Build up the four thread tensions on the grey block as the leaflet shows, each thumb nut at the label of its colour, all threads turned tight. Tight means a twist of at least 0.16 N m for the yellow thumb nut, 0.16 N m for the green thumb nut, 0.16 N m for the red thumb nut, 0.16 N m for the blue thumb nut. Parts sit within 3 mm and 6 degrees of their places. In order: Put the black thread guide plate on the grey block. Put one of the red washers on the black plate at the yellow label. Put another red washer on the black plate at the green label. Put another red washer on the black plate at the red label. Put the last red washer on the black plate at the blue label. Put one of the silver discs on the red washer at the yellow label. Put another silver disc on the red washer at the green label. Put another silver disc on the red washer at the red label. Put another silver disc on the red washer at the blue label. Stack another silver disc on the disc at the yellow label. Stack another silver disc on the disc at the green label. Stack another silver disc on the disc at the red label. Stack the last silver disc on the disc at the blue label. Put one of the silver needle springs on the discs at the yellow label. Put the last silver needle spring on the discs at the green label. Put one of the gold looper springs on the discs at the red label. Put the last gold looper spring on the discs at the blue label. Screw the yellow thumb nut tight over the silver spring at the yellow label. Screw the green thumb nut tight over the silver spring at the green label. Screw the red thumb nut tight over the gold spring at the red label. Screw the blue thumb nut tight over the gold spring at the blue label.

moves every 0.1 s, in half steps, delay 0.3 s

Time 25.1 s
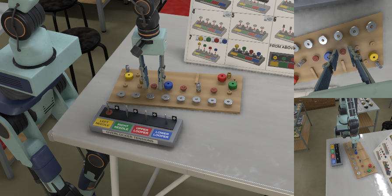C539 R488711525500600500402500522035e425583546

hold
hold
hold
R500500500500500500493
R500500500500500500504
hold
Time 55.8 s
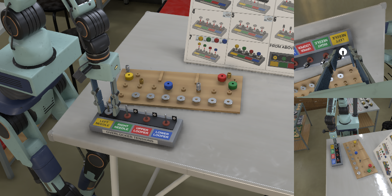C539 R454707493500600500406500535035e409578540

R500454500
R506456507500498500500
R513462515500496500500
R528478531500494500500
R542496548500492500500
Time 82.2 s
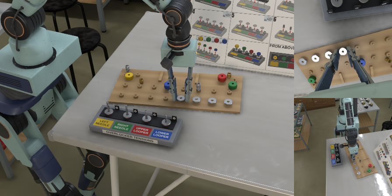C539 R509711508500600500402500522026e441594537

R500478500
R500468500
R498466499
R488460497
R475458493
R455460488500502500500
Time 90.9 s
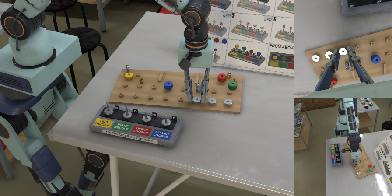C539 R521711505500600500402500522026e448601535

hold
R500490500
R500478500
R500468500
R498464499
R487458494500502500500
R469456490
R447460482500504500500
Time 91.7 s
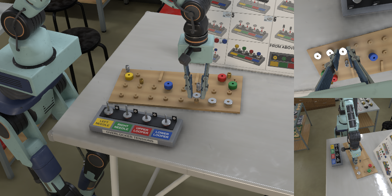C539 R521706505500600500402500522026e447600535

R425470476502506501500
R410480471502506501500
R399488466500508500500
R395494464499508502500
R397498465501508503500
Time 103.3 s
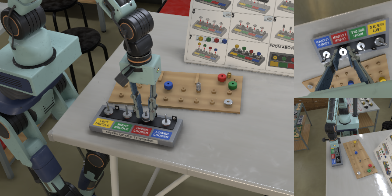C539 R483705482500600500406500534026e426587530

hold
hold
R500500500500500500510
R500500500500500500509
hold
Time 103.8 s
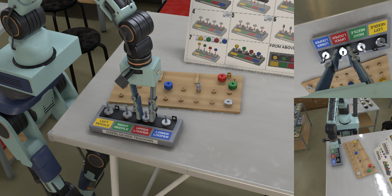C539 R483706482500600500406500534026e426587530

hold
hold
R500492500
R500480500e497496512
R500466500
R500458500
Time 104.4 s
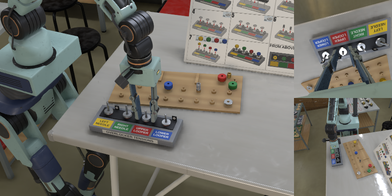C539 R483706483500600500406500534035e426587530

R508460502
R522468506
R545478512500498500500
R566490520500496500500
R584498524499494502500
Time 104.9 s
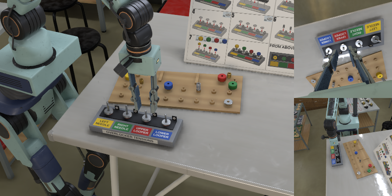C539 R484696483501600500406501535035e424585533

R596500527500494500500
R601504530500494500500
R601508530500494500500
R604514529501492498500
R602520528501494498500
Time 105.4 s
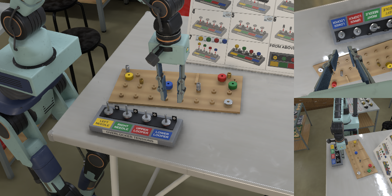C539 R505694489500600500405500530035e433591532

R596522527499494497500
R591524527499494497500
R578522521
R559518515501496498500
R538510509
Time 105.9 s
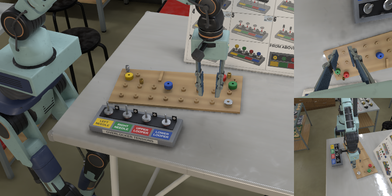C539 R532698496500600500403500525035e452607531

R520506505499498497500
R510504502
hold
R502500501500500500500
hold
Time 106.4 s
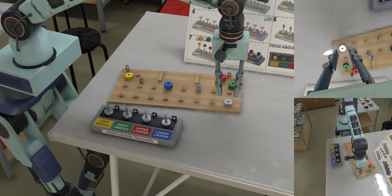C539 R544702500500600500402500522035e462621530

R500500500
hold
hold
R500510500
R500526500
R500534500
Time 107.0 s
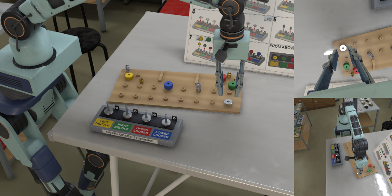C539 R544702500500600500402500522035e462622531

R500532500
R500522500
R500516500
R500508500
R500504500
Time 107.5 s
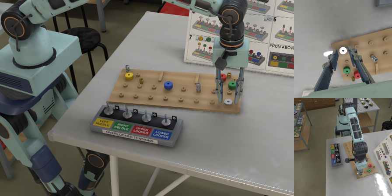C539 R544709500500600500402500522035e463623530

hold
R500500500500500500486
hold
hold
hold
hold
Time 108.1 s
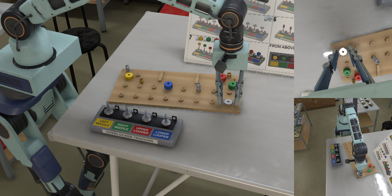C539 R544711500500600500402500522033e463624530

R500500500500500500493
R500500500500500500504
hold
hold
hold
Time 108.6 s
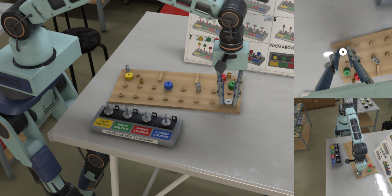C539 R544711500500600500402500522026e463624530

hold
R500490500
R500480500
R500468500
R498462499
R487458494
R473458487500502500500
R453462478500504500500
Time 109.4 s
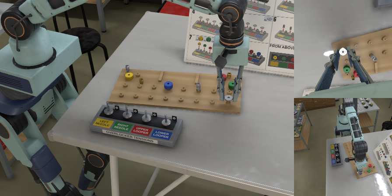C539 R544706500500600500402500522026e463623530

R433468469502506501500e455438501
R417478461501506503500e447436500
R409488458499508502500e443438495
R407494454499508502500e441444494
R406498456502508501500e445454494
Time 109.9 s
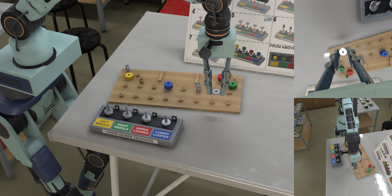C539 R532696494501600500403501525026e455610530

R413500459502508501500
R417500459499506502500
R431500468499504502500
R451500477499504502500
R471500486
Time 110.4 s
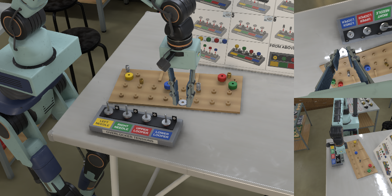C539 R507695482501600500405501532026e439596529

R484500492
R493500497
hold
hold
hold
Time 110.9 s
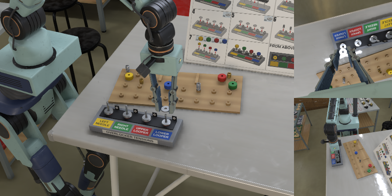C539 R497695477500600500406500534026e433592528

R500514500
R500528500
R501528498
R500522500
R500522500
R500524500
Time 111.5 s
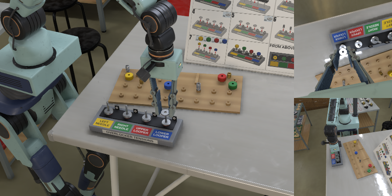C539 R497699477500600500406500534026e433592528

R500522500
R500518500
R500512500
R500506500
R500502500
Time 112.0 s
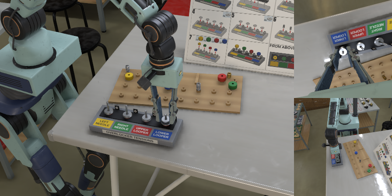C539 R497705477500600500406500534026e435594526

hold
hold
R500500500500502500510
R500500500500502500509
hold
hold
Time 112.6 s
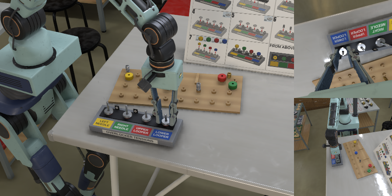C539 R497706477500600500406500534026e436595526

R500494500
R500484500
R500470500
R500458500
R497456505
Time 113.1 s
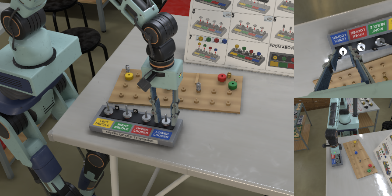C539 R497705477500600500406500535035e436595526

R492466516502498501500
R486476535
R479488554500498500500
R471494572500496500490
R466498583500496500500
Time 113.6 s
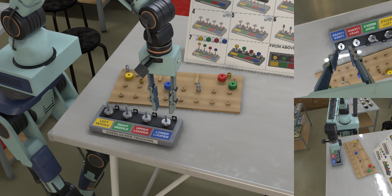C539 R496695480500600500406500534035e432591529

R464500587500496500500
R465500590502494501500
R466500588
R462500590502496501500
R462502590500494500500
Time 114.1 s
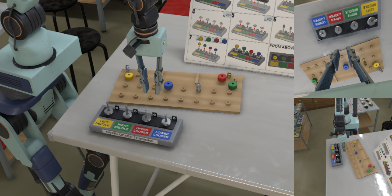C539 R487694501501600499405501531025e421582540

R465506590
R466512588501496503500
R465518590
R465522585502496501500
R466524581502494501500
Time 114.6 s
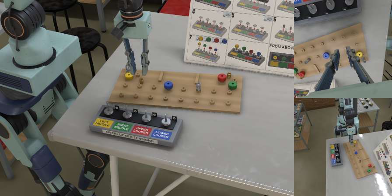C539 R477695526501600499404501527025e408576550

R471522572
R477518553502498501500
R486512535502498501500
R493506521
R497504512
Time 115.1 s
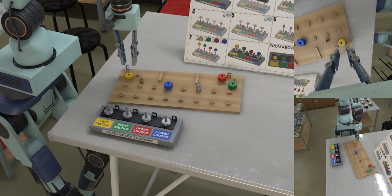C539 R469700546500600499403501523025e401575556

hold
hold
R500500500
hold
hold
R498516499500498500500
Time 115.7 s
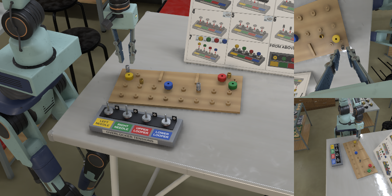C539 R467702552500600500403500522025e400574557

R499532497
R499536497
R501532498
R500524500
R500516500
R500508500
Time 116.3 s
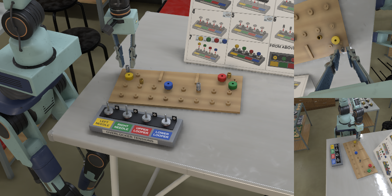C539 R466708552500600500402500521025e404575556

hold
hold
R500500500500500500483
hold
hold
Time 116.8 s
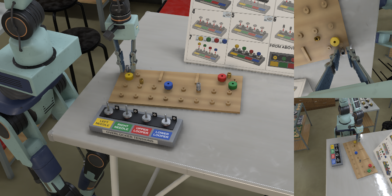C539 R466712551500600500402500521025e408576555

hold
hold
R500500500500500500495
hold
hold
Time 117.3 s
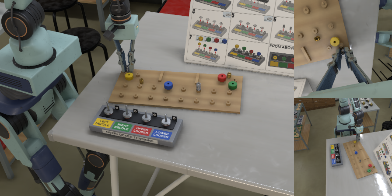C539 R466712551500600500402500521012e408576555

R500490500
R500476500
R499464502
R498460499
R497456488
R495452473
R492456452500504500500
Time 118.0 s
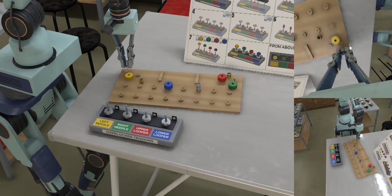C539 R466706552500600500402500521012e404575556

R487466434500506500500
R483476417500506500500
R481488407499506502500
R481496403499506502500
R482500406499506502500
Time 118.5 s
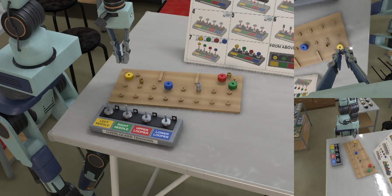C539 R464695539501600501403501524012e394574557

R480500405498506499500
R482500406498508499500
R482500410497508501500
R485500418497506501500
R487500432
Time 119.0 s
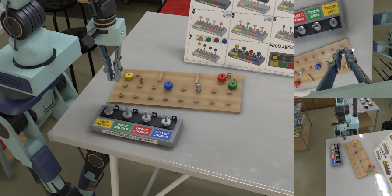C539 R459694513501600501405500530012e397574553

R488500450498502499500
R492500470
R498500486498502499500
R502500492
hold
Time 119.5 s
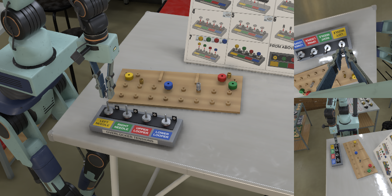C539 R455694495500600501406500534012e402575547

hold
hold
R498506499
R498512499
R501516498
R500520500
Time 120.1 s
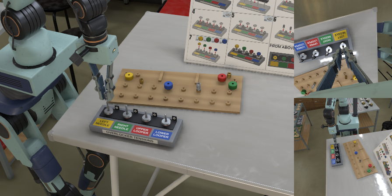C539 R455694493501600500406501535012e403576546

R500526500
R500530500
R500528500
R500522500
R500514500
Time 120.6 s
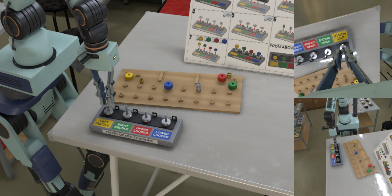C539 R455700493501600500406500535012e405576544

R502506501
R500502500
R500502500
hold
hold
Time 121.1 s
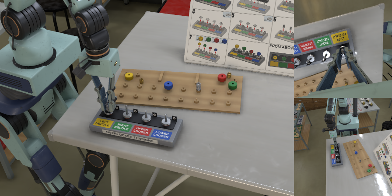C539 R455704493501600500406501535012e408577542

R500500500499500502510
hold
hold
hold
R500498500
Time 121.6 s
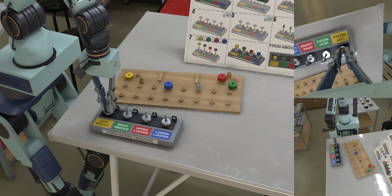C539 R455704493500600500406500535016e408577542

R500490500
R500480500500500500507
R500468500
R500462500
R504466502
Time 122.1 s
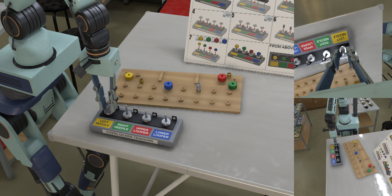C539 R455703493500600500406500535023e408577542

R509476504
R524486509502498501500
R542494515502498501495
R561498522500496500500
R576500527
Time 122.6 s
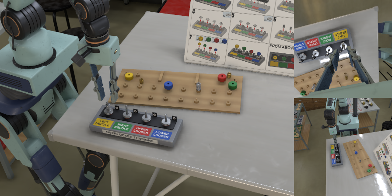C539 R456694494500600500406500535030e404576546

R583500530500496500500
R589500533501494498500
R590500533501494498500e553518500
R589500533501494498500
R590504533500494500500
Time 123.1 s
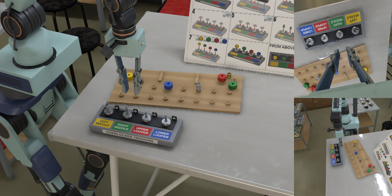C539 R475694500499600500405499531024e412578544

R589508531500494500500
R589516531
R591522532499496497500
R585524531499494497500
R577524529499494497500
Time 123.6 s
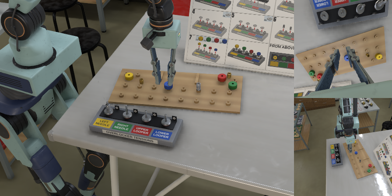C539 R500695509499600500403499526024e428585543

R562520522
R545516517501498498500
R528508511
R515504505
R506502501
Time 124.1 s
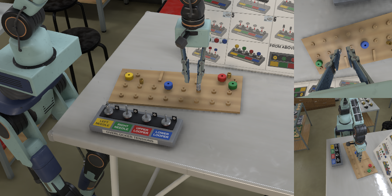C539 R521701517499600500402499522024e444595543

R502502501
hold
hold
hold
R501512498
R501526498
